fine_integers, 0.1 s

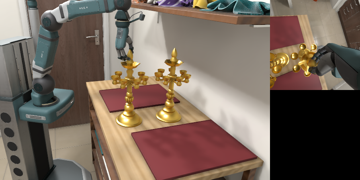R 524 19 363, 28 53 -80, -37 -71 -60, 25, tips 12 25 124, 22 65 125, 4 66 125. Base. Camera 743 -1002 619, -17 91 -39, 98 19 3
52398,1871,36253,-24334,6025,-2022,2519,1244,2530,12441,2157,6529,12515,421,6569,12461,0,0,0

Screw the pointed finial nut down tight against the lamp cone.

52230,2005,36245,-22723,11283,-3782,999,2244,5330,11441,2009,5019,12010,477,5717,12247,1,0,3
